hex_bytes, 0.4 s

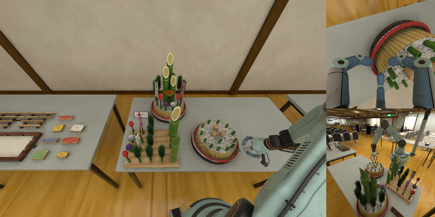R 477 701 319, -28 93 25, -67 -38 64, 38, tips 0 -27 133, 24 14 132, -23 14 132. Base. Camera 817, 0 73 68, 100 0 0

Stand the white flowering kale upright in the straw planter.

80089754F800800800BAA800800800800800800800800800800800800
